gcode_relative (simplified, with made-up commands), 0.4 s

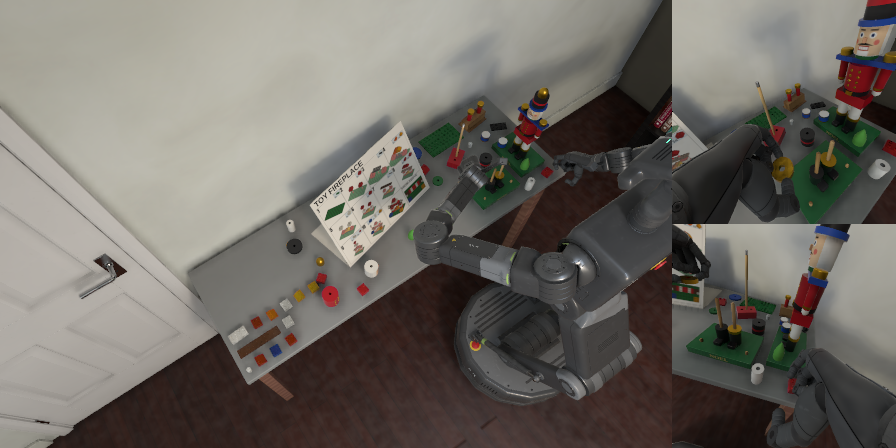R 323 -283 107, 5 38 -92, 99 -13 0, 29, tips 16 16 107, 16 77 108, 6 43 74, -10 40 66, -21 39 60. L 474 -33 163, -16 -41 -90, -95 30 3, 18, tips 17 -24 106, 17 -68 108, 7 -44 66, -10 -41 59, -22 -41 53. Base. Camera -108 810 1684, 42 -19 -89, -55 -83 -8

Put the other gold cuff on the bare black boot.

T1 G91 G1 X0.1 Y-0.4 Z-0.1 A0.0 B0.0 C0.0 S29.4
T2 G91 G1 X-6.3 Y-52.5 Z-0.3 A1.9 B-0.4 C3.2 S14.3
